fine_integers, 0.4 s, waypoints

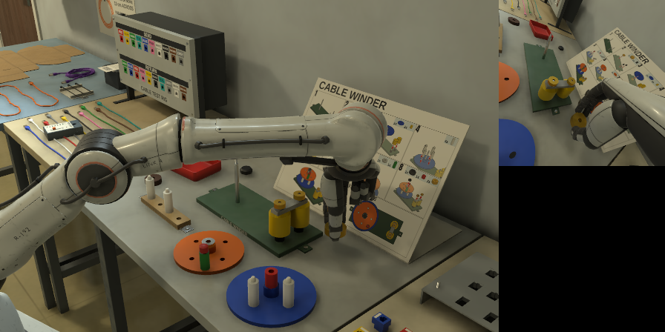R 552 -502 82, 0 0 -100, 91 41 0, 33, tips 22 39 176, 34 92 178, 9 94 178, -14 58 81, -31 59 74. Base. Camera -357 -873 700, 76 48 -45, 52 -85 -2
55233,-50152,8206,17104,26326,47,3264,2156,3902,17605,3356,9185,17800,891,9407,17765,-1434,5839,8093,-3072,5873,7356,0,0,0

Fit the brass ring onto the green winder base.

53673,-44352,16254,17122,26350,58,1809,2343,6204,16956,3168,8018,17482,848,8334,17413,-1422,6034,7918,-3061,5957,7175,-12,0,-2
